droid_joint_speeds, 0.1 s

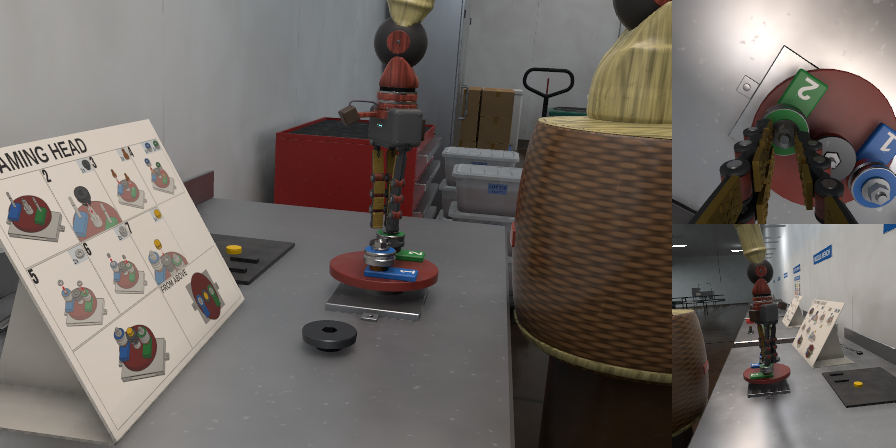R joints -2 10 46 113 0 11 147, 401 11 115, 0 0 -100, -57 82 0, 19. Torso joints 410. Camera 264 1150 373, 19 -95 -23, -98 -20 5

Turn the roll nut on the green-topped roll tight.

[0.00, -0.01, 0.00, 0.01, -0.01, -0.01, 0.01, 0.81, 0.000]
